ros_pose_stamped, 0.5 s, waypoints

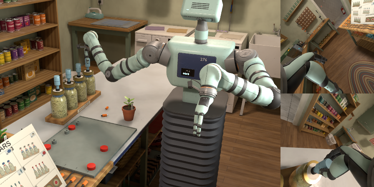R -193 -762 254, 1 -1 -100, -80 -59 0, 24, tips 12 22 104, 17 58 105, 3 58 104. L 554 108 322, 0 0 -100, -100 0 0, 81, tips 13 10 103, 18 -89 104, 3 -90 105. Base. Camera 1640 263 901, -87 -31 -39, -34 94 2
right_pose: {position: {x: -0.1927, y: -0.7617, z: 0.2543}, orientation: {x: 0.893, y: -0.451, z: 0.006, w: 0.005}}
right_gripper: {position: 0.0237}
right_thumb: {thumb_x: 0.0125, thumb_y: 0.0216, thumb_z: 0.1039}
right_index: {index_x: 0.0171, index_y: 0.0576, index_z: 0.1050}
right_middle: {middle_x: 0.0032, middle_y: 0.0584, middle_z: 0.1044}
left_pose: {position: {x: 0.5543, y: 0.1085, z: 0.3218}, orientation: {x: -0.707, y: 0.707, z: 0.001, w: 0.000}}
left_gripper: {position: 0.0806}
left_thumb: {thumb_x: 0.0127, thumb_y: 0.0103, thumb_z: 0.1033}
left_index: {index_x: 0.0178, index_y: -0.0890, index_z: 0.1043}
left_middle: {middle_x: 0.0035, middle_y: -0.0895, middle_z: 0.1053}
base: {forward: 0.0000, left: 0.0000, turn_left: 0.000}

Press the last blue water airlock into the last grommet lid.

right_pose: {position: {x: -0.1929, y: -0.7611, z: 0.2569}, orientation: {x: 0.893, y: -0.451, z: 0.006, w: 0.004}}
right_gripper: {position: 0.0271}
right_thumb: {thumb_x: 0.0126, thumb_y: 0.0193, thumb_z: 0.1040}
right_index: {index_x: 0.0166, index_y: 0.0599, index_z: 0.1050}
right_middle: {middle_x: 0.0028, middle_y: 0.0604, middle_z: 0.1046}
left_pose: {position: {x: 0.5542, y: 0.1090, z: 0.3220}, orientation: {x: -0.707, y: 0.707, z: 0.000, w: 0.001}}
base: {forward: 0.0002, left: 0.0000, turn_left: 0.000}
